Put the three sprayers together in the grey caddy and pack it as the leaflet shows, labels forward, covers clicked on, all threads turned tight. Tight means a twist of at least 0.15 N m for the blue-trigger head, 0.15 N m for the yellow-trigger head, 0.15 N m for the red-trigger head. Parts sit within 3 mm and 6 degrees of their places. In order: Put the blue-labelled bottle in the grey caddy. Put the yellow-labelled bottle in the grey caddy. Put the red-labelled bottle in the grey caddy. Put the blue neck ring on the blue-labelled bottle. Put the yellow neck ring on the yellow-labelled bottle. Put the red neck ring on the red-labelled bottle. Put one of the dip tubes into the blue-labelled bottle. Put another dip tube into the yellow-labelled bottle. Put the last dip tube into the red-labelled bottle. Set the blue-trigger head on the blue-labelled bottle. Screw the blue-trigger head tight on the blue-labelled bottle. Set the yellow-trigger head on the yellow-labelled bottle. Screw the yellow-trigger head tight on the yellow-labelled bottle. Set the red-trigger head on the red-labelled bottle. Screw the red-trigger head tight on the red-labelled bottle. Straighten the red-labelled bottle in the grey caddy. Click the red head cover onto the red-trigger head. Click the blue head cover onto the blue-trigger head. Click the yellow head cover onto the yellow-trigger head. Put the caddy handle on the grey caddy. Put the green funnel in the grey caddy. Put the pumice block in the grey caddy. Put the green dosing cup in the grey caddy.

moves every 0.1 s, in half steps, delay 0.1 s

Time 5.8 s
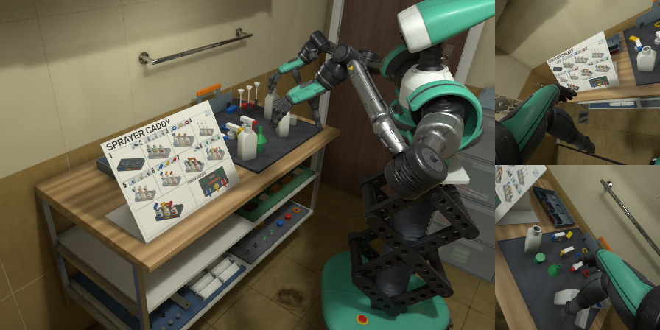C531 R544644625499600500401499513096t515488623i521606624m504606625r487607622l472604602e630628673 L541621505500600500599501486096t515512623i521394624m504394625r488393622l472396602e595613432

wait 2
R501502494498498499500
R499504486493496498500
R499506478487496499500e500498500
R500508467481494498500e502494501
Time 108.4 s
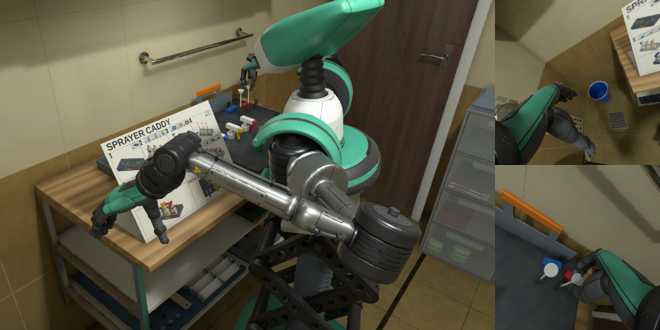C531 R508666694500600500429500570014t516533624i523562625m506563625r490540564l478539558e576613611 L454629397499600500596501473096t515512623i521394624m504394625r488393622l472396602e554602364

Rm500495498r500500497l501501498
Rl501500498
Rr500500497l500500498
Rl500500498
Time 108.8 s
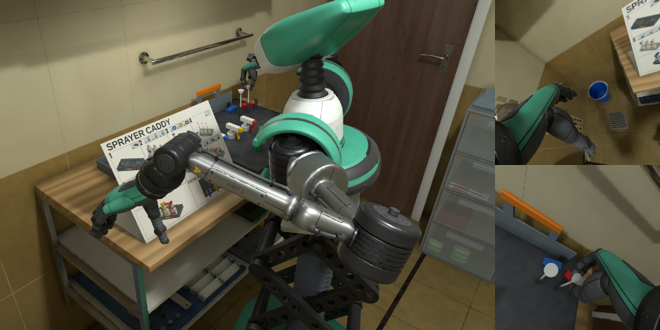C531 R508666694500600500429500571013t516534623i523561625m506563624r490540561l479540555e576613611 L454629398499600500596501473096t515512623i521394624m504394625r488393622l472396602e554602364

R500496500
R500488500r500501497l500501498
R500478500
R500468500
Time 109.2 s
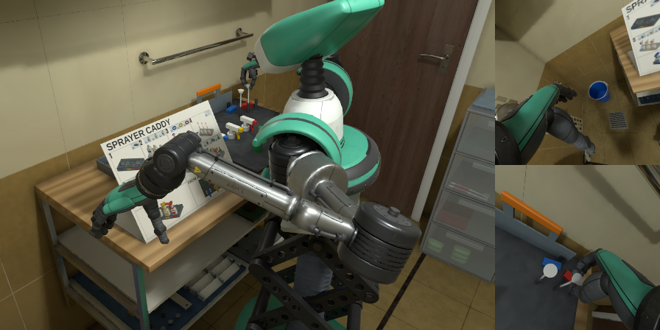C531 R508664694500600500429500571013t516534623i523561625m506563624r490541558l479540553e576613611 L454629398499600500596501473096t515512623i521394624m504394625r488393622l472396602e554602364

R501458498t500510497r500501499l500501499
R498450499
R498448499
R498450499r499501499
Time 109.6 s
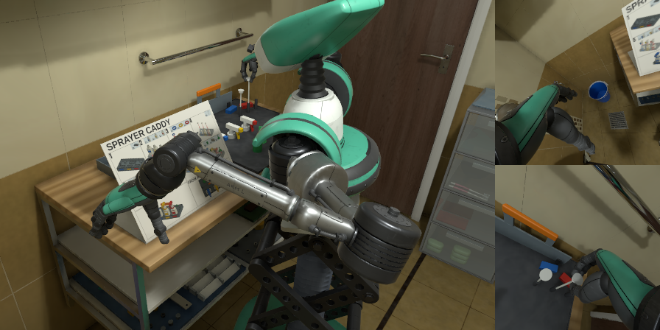C531 R508655694500600500429500571013t515534623i523561625m506563624r490542557l478542551e577612611 L454629398499600500596501473096t515512623i521394624m504394625r488393622l472396602e554602364

R500456500
R500470500
R500484500
hold
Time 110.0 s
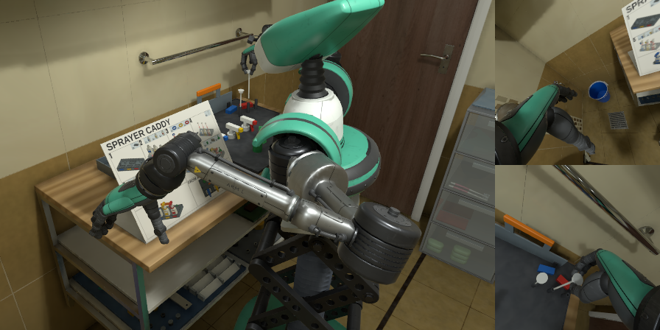C531 R508648694500600500429500571013t515534623i523561624m506563624r490542556l478542551e576611611 L454629397499600500596501473096t515512623i521394624m504394625r488393622l472396602e554602364

R500498500
hold
hold
R508480514
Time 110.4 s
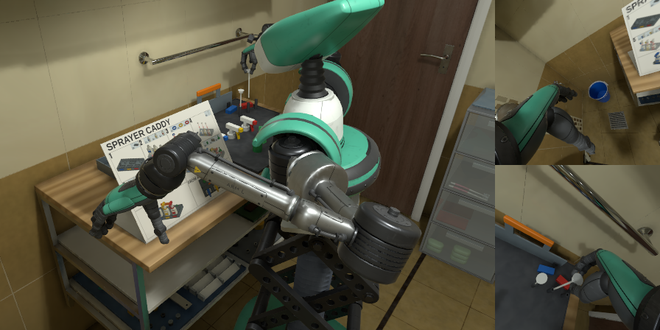C531 R508647694500600500429500571013t515534623i523561624m506563624r490542556l478542551e575611611 L454629398499600500596501473096t515512623i521394624m504394625r488393622l472396602e554602364

R515456526
R517430534
R512420529
R484432488
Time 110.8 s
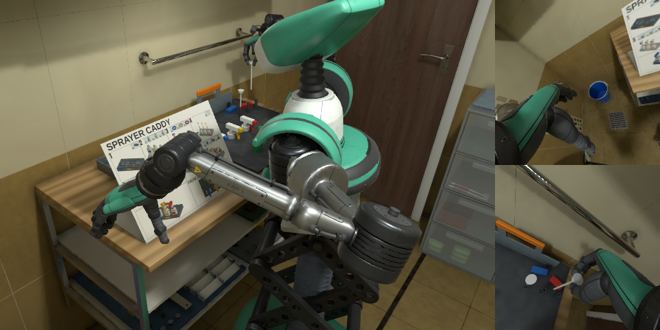C531 R511637700500600500429500571013t515534623i523561624m506563624r490542556l478542551e570608612 L454629398499600500596501473096t515512623i521394624m504394625r488393622l472396602e554602364

R454456441501502498500
R439476417503504499500
R436490410
R434500409500502500500
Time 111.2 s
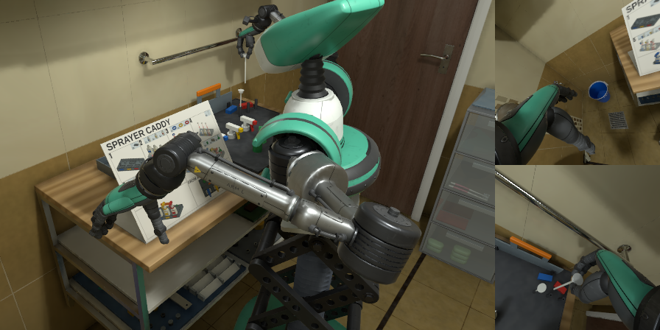C531 R502628688500600501430499572013t515534623i523561624m506563624r490542556l478542551e572608612 L454629397499600500596501473096t515512623i521394624m504394625r488393622l472396602e554602364

R434502409500502500500
R434504409500502500500
R434502409500502500500
R434504409
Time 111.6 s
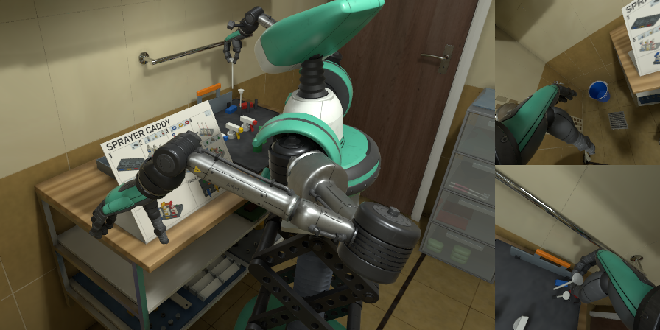C531 R488629669500600502431498573013t515534623i523561624m506563624r490542556l478542551e575610611 L454629398499600500596501473096t515512623i521394624m504394625r488393622l472396602e554602364

R434502409500502500500m499494498r500501500
R434502409
R433502411500502500500
R435502412500502500500e462482504 Le502500501
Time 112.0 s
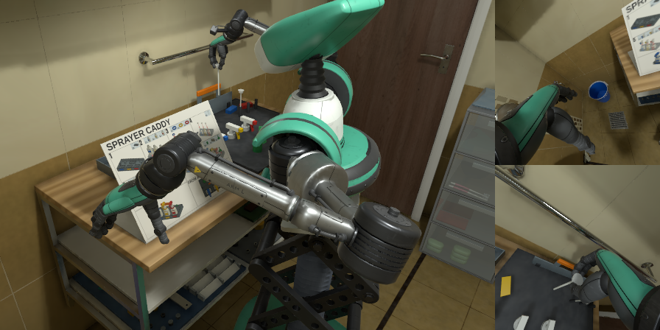C531 R474629649500600503432498574013t515534623i523561624m505563624r490543556l478542551e572609612 L454629398499600500596501473096t515512623i521394624m504394625r488393622l472396602e554602364

R436502410
R436498410500502500500
R434504409500502500500
R433502411
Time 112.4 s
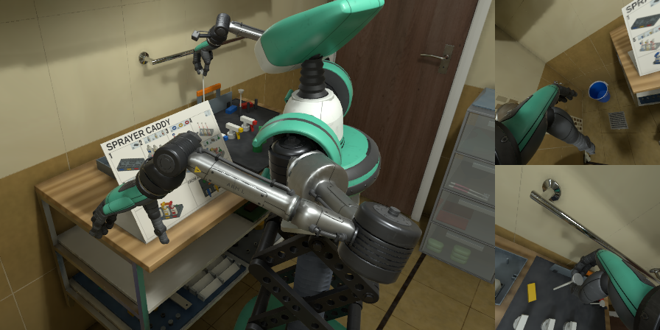C531 R461630631500600503434498575013t515534623i523561624m505563624r490543556l478542551e562605612 L454629397499600500596501473096t515512623i521394624m504394625r488393622l472396602e554602364

R435502412500502500500
R436502410500502500500e430470487
R434502409502502501500
R436500410502502501500
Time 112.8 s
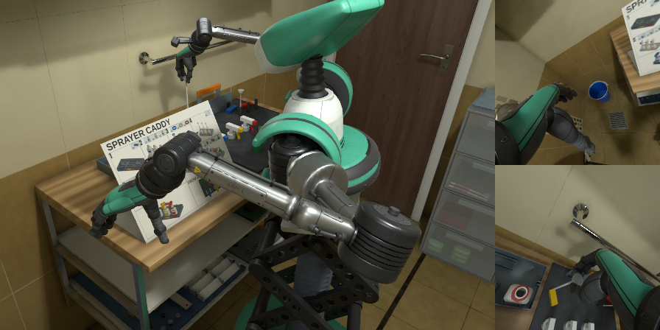C531 R447631612500600503435497576013t515534623i523561624m505563624r490543556l478542551e548600611 L454629398499600500596501473096t515512623i521394624m504394625r488393622l472396602e554602364

R437502409
R437500409502502501500
R440500408
R446494405502502501500e426480456
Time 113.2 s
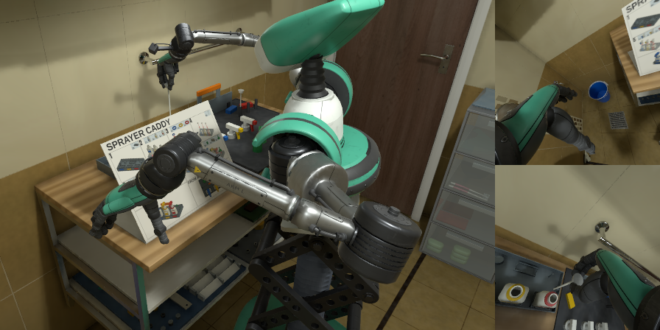C531 R434631592499600505436496577013t515534623i523561624m505563624r490543556l478542551e532596605 L454629398499600500596501473096t515512623i521394624m504394625r488393622l472396602e554602364

R453494405e429478451
R468496419e446484459
R485502441499502502500e469490474
R495506471e482498487
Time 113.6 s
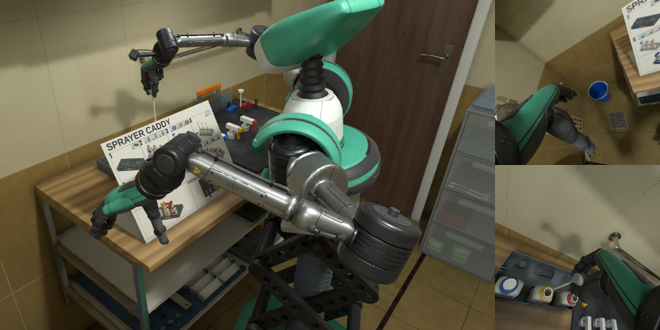C531 R426630574499600505437496577013t515534623i523561624m505563624r490543556l478542551e517592596 L454629397499600500596501473096t515512623i521394624m504394625r488393622l472396602e554602364

R501512491500500500500
hold
hold
hold
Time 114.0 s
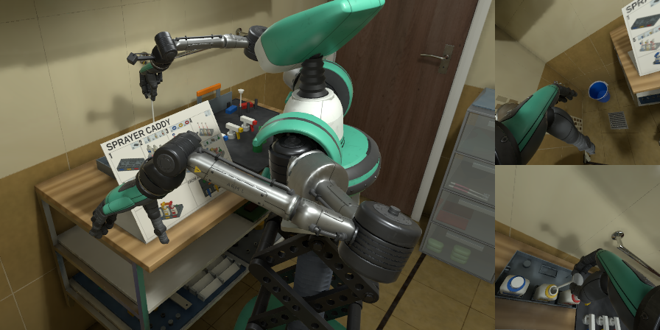C531 R426632572499600505437496578013t515534623i523561624m505563624r490543556l478542551e515592594 L454629398499600500596501473096t515512623i521394624m504394625r488393622l472396602e554602364

R506504499501500503500
R510514499502500504500
R509530501
R504544500t500509498i500495499
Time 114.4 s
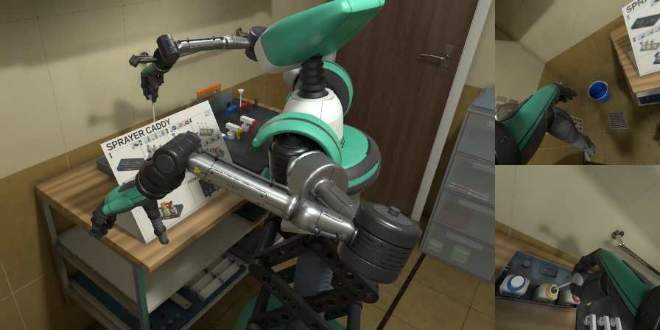C531 R427634571497600506437494578013t515534623i523561624m505563624r490543556l478542551e516593595 L454629397499600500596501473096t515512623i521394624m504394625r488393622l472396602e554602364

R500550500
R500552500
R500550500t500510497i499495499m500493497
R502550501e497510501
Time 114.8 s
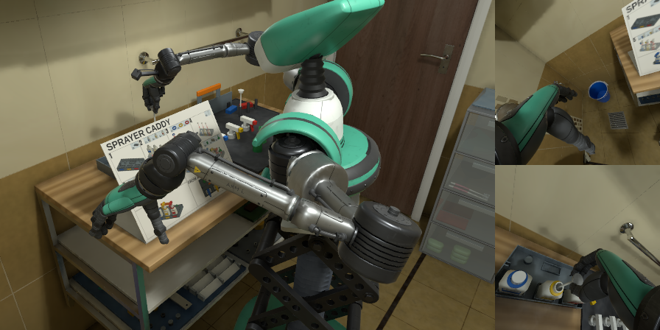C531 R427645571498600506437494578013t515534624i524561625m505563624r490543556l478542551e516597597 L454629397499600500596501473096t515512623i521394624m504394625r488393622l472396602e554602364

R502550501e497512501
R500550500
R500550500
R500548500502500501500
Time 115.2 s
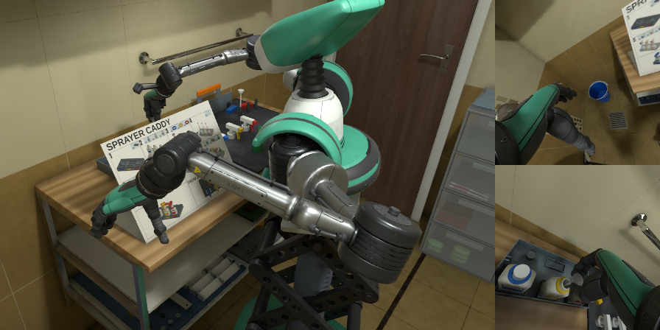C531 R427655572498600506437494578013t515534624i524561625m505563624r490543556l478542551e516600597 L454629397499600500596501473096t515512623i521394624m504394625r488393622l472396602e554602364

R503540499
R503532499
R500516500
hold
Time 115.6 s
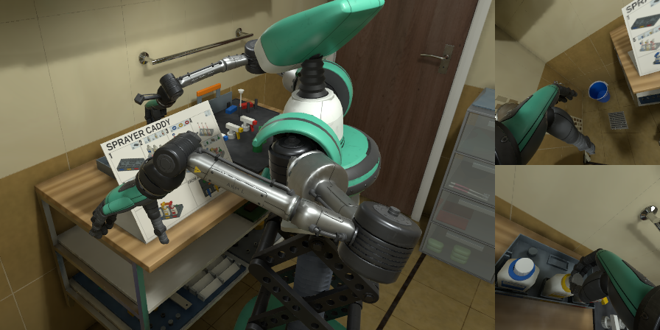C531 R427662572497600507437493578012t515534624i523560625m505562624r490543556l478542551e515604597 L454629397499600500596501473096t515512623i521394624m504394625r488393622l472396602e554602364

hold
hold
Rt501506499i500498500m500496499
R502504501t500501500i500501500m500500501
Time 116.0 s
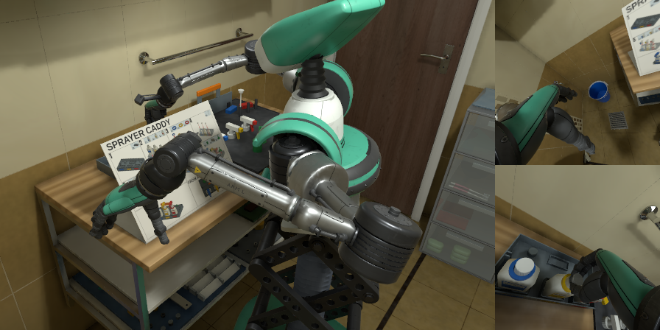C531 R427662571497600507437493578012t514534624i523560625m505562624r490543556l478542551e515604597 L454629397499600500596501473096t515512623i521394624m504394625r488393622l472396602e554602364

Rt500499500m500501500
Rt500499500i500502500m500502500
Rt500498499i500503500m500502499
R501500503t500498500i500504501m500503500
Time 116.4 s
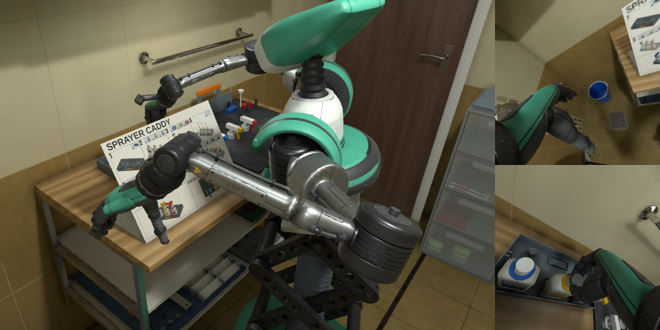C531 R427662571497600507437493577016t514531624i524561625m505564625r490543556l478542551e515604597 L454629397499600500596501473096t515512623i521394624m504394625r488393622l472396602e554602364

R505484508t501490500i500512501m500509500r500498503l500499501
R512468519t501486501i500519501m500514501r500497504l501497503
R531470548498500499500i500514500m501510501r500498506l501498505e544482528
R550484574t500493500i500506500r500500504l500499503
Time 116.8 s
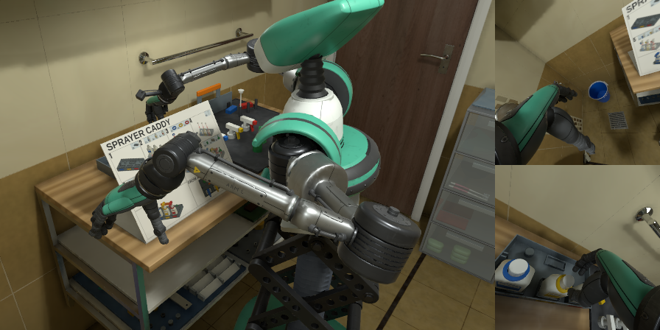C531 R428659574497600507437493577040t515521624i524576626m505575625r490540559l478539553e517603598 L454630397499600500596501473096t515512623i521394624m504394625r488393622l472396602e554602364

R560496589r500500503l500500502
R560500592498502499500i500499500r500500502l500500502
R559498591497502498500t500499500i500499500r500500502
R559496591r500500502l501500502
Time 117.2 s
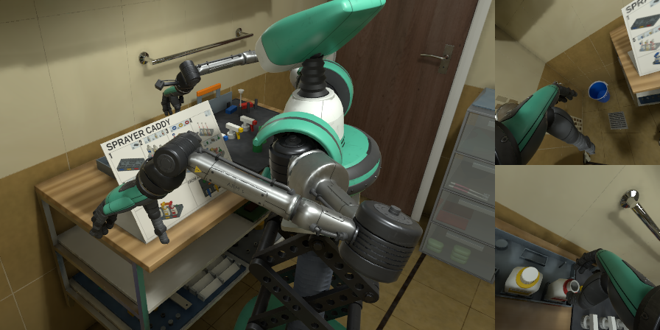C531 R440658593498600505438494578047t515517624i524578626m506578626r490540563l478539557e533603607 L454629398499600500596501473096t515512623i521394624m504394625r488393622l472396602e555602364

R560496589498500499500r500500502l501500502
R560498589
R560498589498500499500r500500501
R560498589
